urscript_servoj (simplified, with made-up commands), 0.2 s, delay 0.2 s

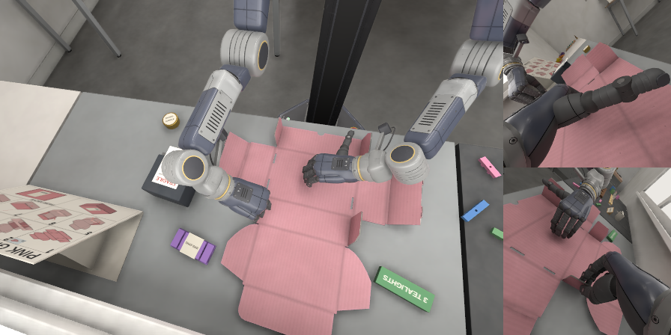R joints 1 49 5 40 33 -91 -95, 580 -127 69, 1 0 -100, -1 100 0, 0, tips 15 38 124, 24 51 125, 7 51 125, -10 40 65, -21 39 59. L joints 34 27 -64 69 75 -64 -84, 448 6 14, 7 -26 -96, 0 97 -26, 41, tips 122 -3 33, 23 -60 124, 5 -58 125, -12 -59 122, -26 -62 109. Torso joints 658. Base. Camera 713 -28 682, -34 -21 -92, -28 95 -11
right: servoj([0.0244, 0.8508, 0.0941, 0.6945, 0.5694, -1.5937, -1.6660])
right: rq_move(255)
right: set_thumb([0.015, 0.038, 0.124])
right: set_index([0.024, 0.051, 0.125])
right: set_middle([0.007, 0.051, 0.125])
right: set_ring([-0.010, 0.040, 0.065])
right: set_little([-0.021, 0.039, 0.059])
left: servoj([0.5971, 0.4633, -1.1084, 1.2094, 1.3126, -1.1128, -1.4621])
left: rq_move(146)
left: set_thumb([0.122, -0.003, 0.033])
left: set_index([0.023, -0.060, 0.124])
left: set_middle([0.005, -0.058, 0.125])
left: set_ring([-0.012, -0.059, 0.122])
left: set_little([-0.026, -0.062, 0.109])
set_torso([0.658])
set_base([0.000, 0.000, 0.0000])

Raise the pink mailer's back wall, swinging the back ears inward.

right: servoj([-0.0019, 0.5020, 0.1132, 1.2543, 0.6264, -1.5323, -1.7484])
right: set_thumb([0.019, 0.066, 0.111])
right: set_index([0.020, 0.037, 0.118])
right: set_middle([0.004, 0.038, 0.117])
right: set_ring([-0.010, 0.040, 0.060])
right: set_little([-0.021, 0.039, 0.055])
left: servoj([0.5885, 0.4593, -1.1163, 1.1879, 1.2957, -1.0996, -1.4707])
left: rq_move(151)
left: set_thumb([0.122, -0.001, 0.031])
left: set_index([0.020, -0.055, 0.125])
left: set_middle([0.002, -0.058, 0.127])
left: set_little([-0.023, -0.062, 0.109])
set_base([0.000, 0.000, -0.0001])
